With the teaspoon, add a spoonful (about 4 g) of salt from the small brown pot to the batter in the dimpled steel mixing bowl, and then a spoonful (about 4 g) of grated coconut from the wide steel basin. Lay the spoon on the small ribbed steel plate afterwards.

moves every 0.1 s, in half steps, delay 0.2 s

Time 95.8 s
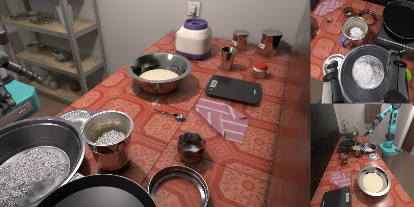C536 R425574367558580486486493401106t500436622i519562623m500562623r481562623

hold
R504500500
R513502501
R529504503501500502500
R547508504502502506500
R570512508503502507500t500502500i500499500m500499500r500499500
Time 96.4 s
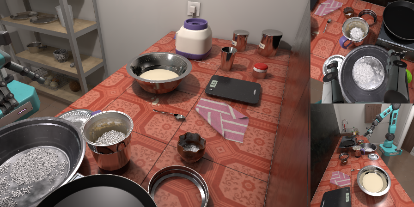C536 R427574367558580486486493401106t500436622i519562623m500562623r481562623

R591514510503502507500t500505502i500497501m500497501r500497501
R606516510504502509500t500501500i500499500m500499500r500499500
R617518510504502509500t500505502i500497501m500497501r500497501
R621522510504504509500t500500499i500500499m500500499r500500499
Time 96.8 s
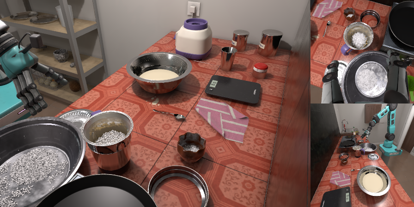C536 R444577368554583487485495401106t500439623i519561624m500561624r481561624

R622526512504504509500t500502500i500499500m500499500r500499500
R618532514506502508500t500506502i500497501m500497501r500497501
R616538513505502507500t500499500i500501500m500501500r500501500
R615546511502502506500t500504501i500497501m500497501r500497501
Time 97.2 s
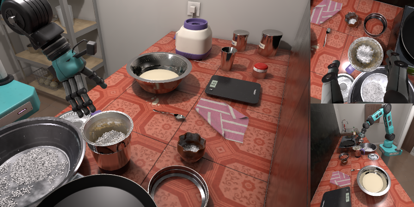C536 R469582371547588489483497401104t500441623i519560624m500560624r481560624

R612552510502502506500t500497498i500501499m500501499r500501499
R610556509502502506500t500501500i500499500m500499500r500499500
R610558509502502506500t500507502i500497501m500497501r500497501
R604556511502500504500t500499500i500501500m500501500r500501500
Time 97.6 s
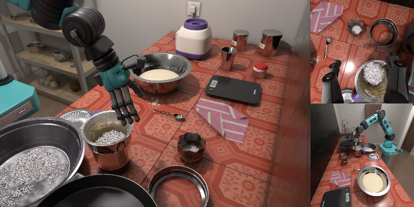C536 R494593374542590491482499402101t500442623i519558624m500558624r481558624

R599552509502500504500t500497498i500501499m500501499r500501499
R586544508502502504500
R568536507
R547524504502500499500t500498499
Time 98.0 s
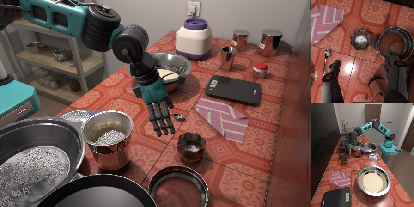C536 R515605376537592492481499402101t500443623i519558624m500558624r481558624

R531514502
R515506500500500500500
hold
hold
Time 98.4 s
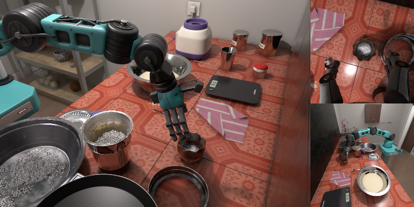C536 R524610377537593493481500402104t500440622i519559623m500559623r481559623

R502502499
R504508498
R507518495499500498500
R511532491500502494500
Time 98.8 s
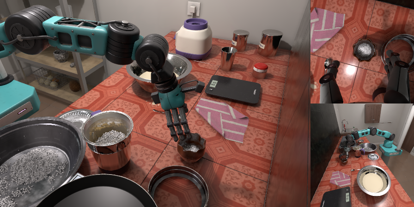C536 R525610377537593493481500402104t500440622i519559623m500559623r481559623

R515546489499502492500
R517552489499502492500
R515554489500502494500
R512548493
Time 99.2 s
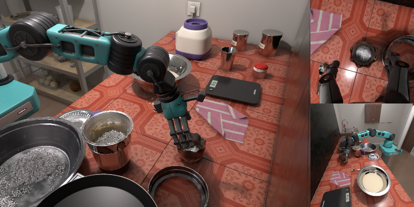C536 R527618375540591492480500402104t500440622i519559623m500559623r481559623

R509542496498500496500
R507536497
R506530498
R502524499
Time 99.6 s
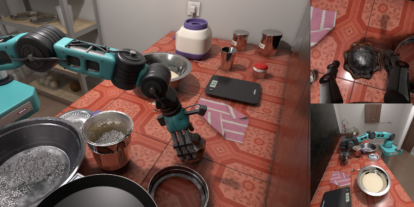C536 R530628373543590491479500402104t500440622i519559623m500559623r481559623

R502514499
hold
R500504500
R500500500
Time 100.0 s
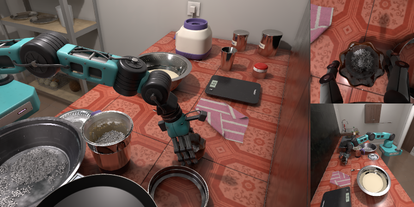C536 R530632373543590491479500402104t500440622i519559623m500559623r481559623

Rt500504500i500497500m500497500r500497500
Rt500507500i500493500m500493500r500493500
Rt500510500i500490500m500490500r500490500
Rt500510500i500489500m500489500r500489500
Rt500508500i500490500m500490500r500490500
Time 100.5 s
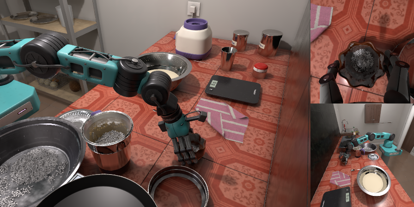C536 R530632373543590491479500402094t500445622i519554623m500554623r481554623

Rt500503500i500495500m500495500r500495500
Rt500495500i500501500m500499500r500501500
Rt500500501i500499500m500498500r500499500
Rt500506501i500497500m500495500r500497500
Rt500511501i500494500m500493500r500494500
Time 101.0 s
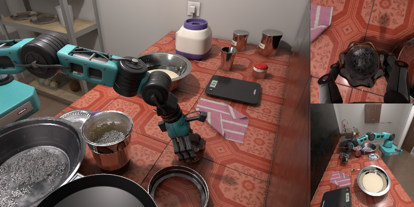C536 R530632373543590491479500402084t500448622i519545623m500547623r481545623

Rt500510501
Rt500513500i500492500m500489500r500492500
Ri500492500m500488500
Ri500492500
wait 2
R500494500
R500486500
R500472500
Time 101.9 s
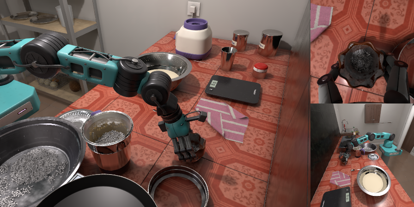C536 R530633373543590491479500402081t500450622i519542623m500545623r481541623

R500460500
R498450501
R500444500
R497444499501500502500
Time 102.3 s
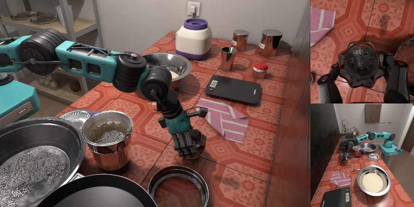C536 R530628373543590491479500402080t500450622i519542623m500545623r481541623

R499444498
R500442500
R499444503
R492448506
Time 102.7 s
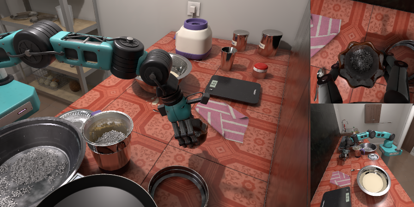C536 R530616373543590491479500402080t500450622i519542623m500545623r481541623

R484454513
R467466531
R448480547
R430490561
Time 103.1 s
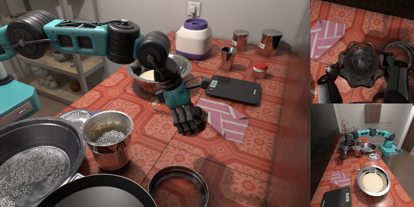C536 R528605375543590491479500402080t500450622i519542623m500545623r481541623

R420496568
R415500572
R414500570
R415500572
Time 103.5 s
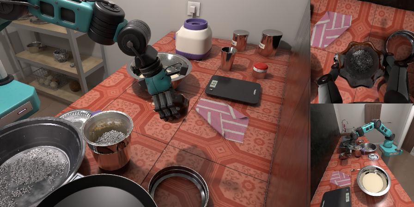C536 R515602387543590491479500402080t500450622i519542623m500545623r481541623

R416500574
R416502574
R415502572
R418502569
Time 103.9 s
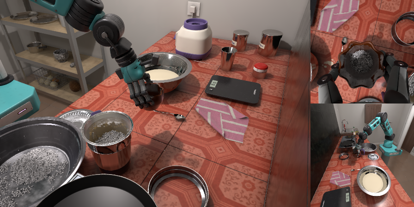C536 R497602402543590491479500402080t500450622i519542623m500545623r481541623

R425502566
R440510553
R457518537
R476526521
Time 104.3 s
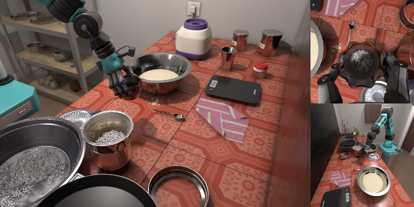C536 R480603417543590491479500402080t500450622i519542623m500545623r481541623

R490530508
R498534501
R500536500
R502536499
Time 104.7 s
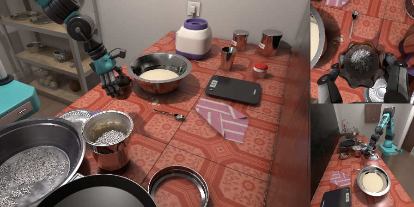C536 R473608422543590491479500402080t500450622i519542623m500545623r481541623

R500536500
R500534500
R500536500
R500536500
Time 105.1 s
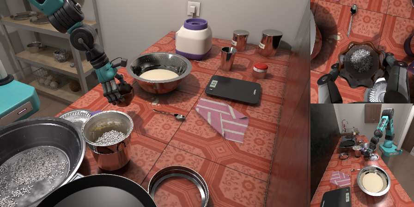C536 R473616422543590491479500402080t500450622i519542623m500545623r481541623

R500536500
R500534500
R500534500
R500532500
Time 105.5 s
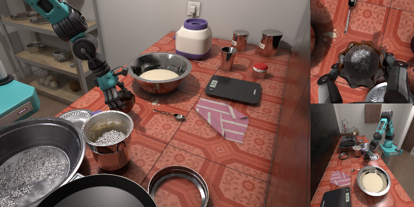C536 R473624422543590491480500402080t500450622i519542623m500545623r481541623

R498528501
R500518500
R500510500
hold
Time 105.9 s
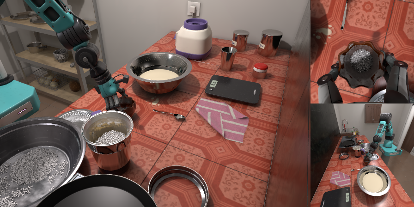C536 R473631422543590491480500402080t500450622i519542623m500545623r481541623

R500502500t500510501i500495500m500492501r500496500
Rt500504500i500498500m500497500r500499500
Rt500499500i500501500m500501500r500501500
hold
Ri500501500m500501500r500501500
R500500500t500500501i500502500m500501500r500502500
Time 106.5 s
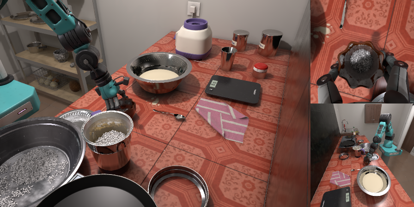C536 R473632422543590491480500402083t500449621i519542623m500546623r481542623

Rt500498500i500503500m500503500r500504500
Rt500495500i500509500m500506500r500509500
Rt500493500i500511500m500509500r500511500
Rt500492500i500511500m500509500r500513500
Rt500495500i500508500m500507500
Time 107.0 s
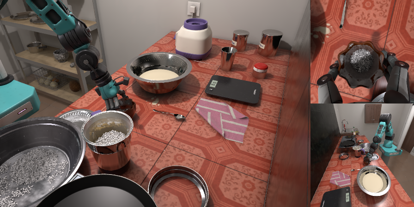C536 R473632422543590491480500402091t500445621i519548623m500551623r481548623

Rt500498500i500505500
Rr500501500
hold
hold
hold
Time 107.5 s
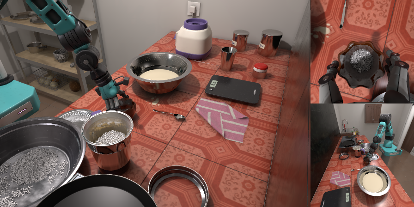C536 R473632422543590491480500402105t500439621i519559623m500559623r481559623

R498484501
R498464501
R496442500
R496430500
R496436502
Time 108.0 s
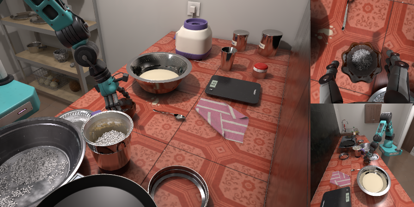C536 R473627422543590491480500402105t500439621i519559623m500559623r481559623

R496454502
R498478501
R500492500
hold
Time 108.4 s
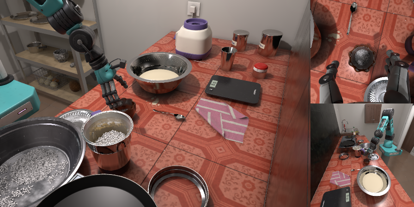C536 R472615422543590491480500402105t500439621i519559623m500559623r481559623

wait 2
Ri500504499r500504499
Rt500499501i500511496m500501501r500513495
Rt500497501i500521490m500503501r500518492
Rt500497500i500522487m500503500r500519490
Ri500515491
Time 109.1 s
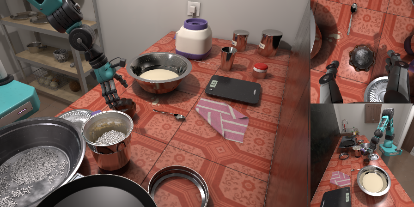C536 R472615422543590491480500402106t500439621i519563622m500560623r481563622

Ri500509494r500510492
hold
Ri500502498
Rt500502500m500498500
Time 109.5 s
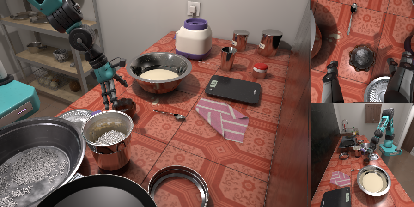C536 R472615422543590491480500402106t500436622i519585610m500562623r481583611

R503500501501494502500t500506500m500494500
R509500501499484503500t500509500m500491500
R518500501498466505500t500510500m500490500
R523500503497450508500t500511500m500490500
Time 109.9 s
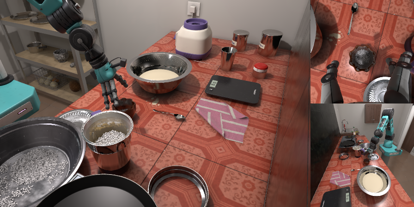C536 R473615423542590492483500402104t500440622i519584611m500558623r481582612

R530498505495438509500t500509500m500489500
R535498507496430510500t500507500m500489496
R537500506496426510500t500506500m500488492
R538500504496424510500t500506497m500489488
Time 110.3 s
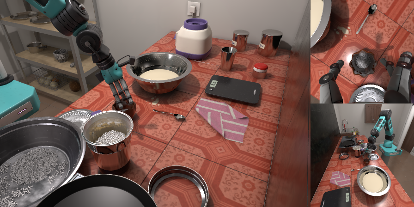C536 R478615424537593505521497402080t500451622i519584611m500545623r481582612

R537498506493424509500t500507494m500490489
R537498506490426506500t500508492m500490493
R536500509489426505500t500509490m500490497
R537500506488426503500t500510489m500490499
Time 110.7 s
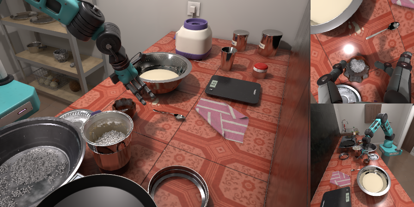C536 R486615425523596518570497429057t500458619i519584611m500530611r481582612

R537500506488426503500t500509493m500489500
R536500509488426503500t500507496m500495500
R534506508489428500500t500506499m500495500
R532510509488430498500t500506500
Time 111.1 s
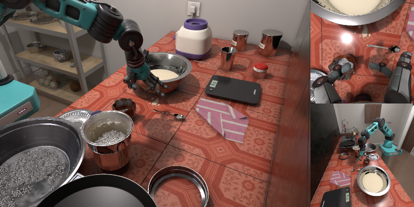C536 R494615427510598519597495476034t500470608i519584611m500519609r481582612

R526518506490434496500t500508501
R520524507491436495500t500506500
R517530504491438495500t500505500
R517532504491440493500t500504500
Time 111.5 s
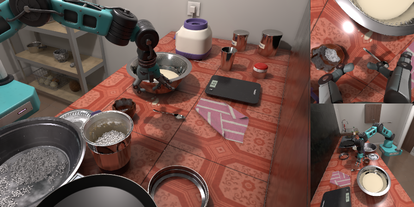C536 R500618428503599514596494527024t500477608i519584611m500516609r481582612

R515534505492440492500t500502500
R515532505492440492500t500501499i500502499m500497499r500503497
R514530507493444494500t500503498i500499500m500493497r500501499
R510526504493452494500t500502500i500504497m500501500r500505495
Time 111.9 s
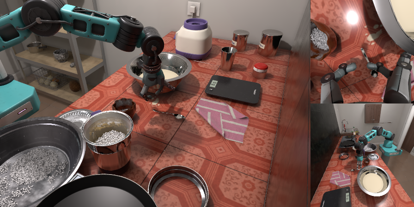C536 R503625429502600509574492567020t500481608i519583611m500515609r481582612

R506518504496464495500i500504497
R505510502497478497500i500506495
R503504501499490498500r500503497
Rr500503497
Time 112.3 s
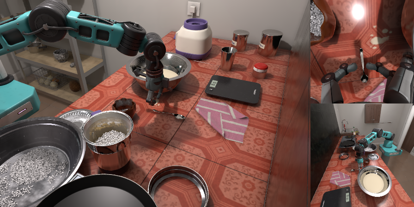C536 R505630430503600506550493586017t500482608i519585609m500515609r481583611

Ri500500499
Ri500499500
R502502499
R504510498
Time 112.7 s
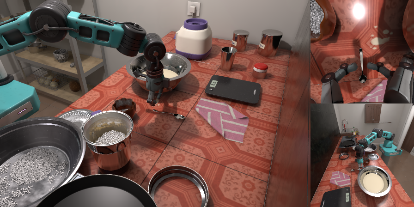C536 R505630430503600506547493588019t500483608i519586609m500516609r481582612

R504520498i500502498
R506532500i500502498
R508540499i500502498
R506538498
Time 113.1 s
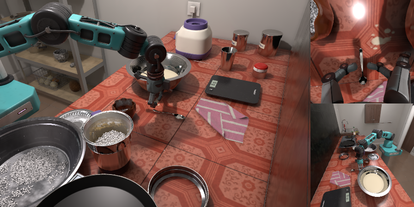C536 R506633430503600506548493588019t500483608i519583612m500516609r481582612

R502530499i500502498
R500520500i500502498
R500514500i500502498
R500506500
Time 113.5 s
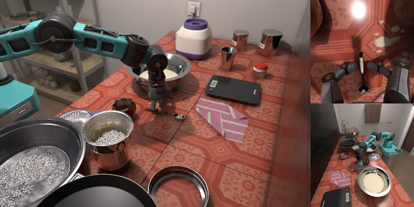C536 R507640429503600506548493588019t500483608i519581613m500516609r481582612

Ri500504497
hold
hold
R500502500i500503497
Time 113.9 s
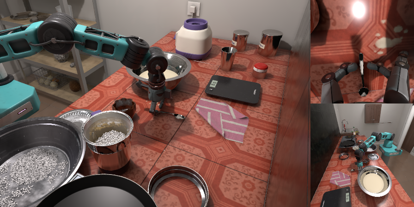C536 R507641429503600506548493588019t500483608i519581613m500516609r481582612

Ri500503497
R500502500i500503497
R500502500
hold
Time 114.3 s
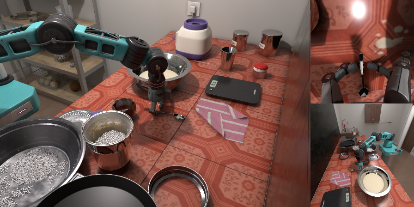C536 R507642429503600506548493588019t500483608i519583611m500516609r481582612

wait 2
R500502500
hold
R500502500
R500502500
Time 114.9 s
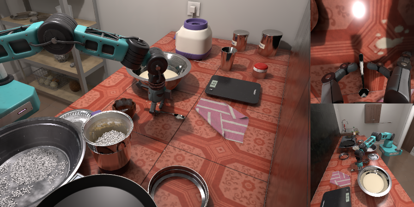C536 R507642429503600506548493588019t500483608i519583611m500516609r481582612

hold
R500502500
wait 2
Rt500502500m500498500
Rt500505500m500495500
hold
Rt500504500m500495500
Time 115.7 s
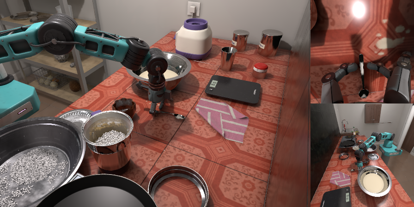C536 R507642429503600506548493588018t500483608i519583611m500516609r481582612

Rt500503500m500495500
Rt500503500m500495500
Rt500503500m500495500
Rt500504500m500495500
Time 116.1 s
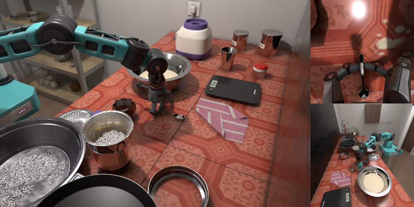C536 R507643429503600506548493588008t500487608i519583611m500510609r481582612

Rt500500499m500499499
Rt500501498i500501499m500496497r500502498
Rt500502498i500498502m500494496r500499501
R500502500t500503498i500496503r500497502
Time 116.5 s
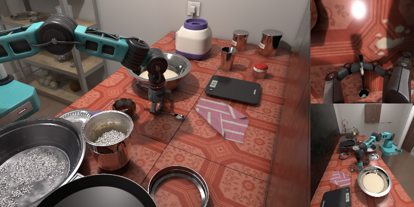C536 R507642429503600506548493588004t500489608i519584611m500507610r481582612

Ri500496503r500497502
Ri500496503r500497502
Ri500495503r500495503
R500498500r500494504
R500492500
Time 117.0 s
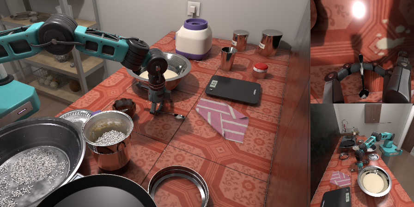C536 R507643429503600506548493588004t500489608i519578615m500507609r481578615

R500486500i500495503r500495503
R500482500
R500482500i500495503
R500482500r500498501
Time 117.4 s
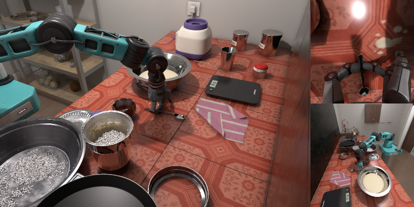C536 R507641429503600506548493588004t500489608i519573618m500507609r481572619

R500482500
R500480500
R500480500
R500480500
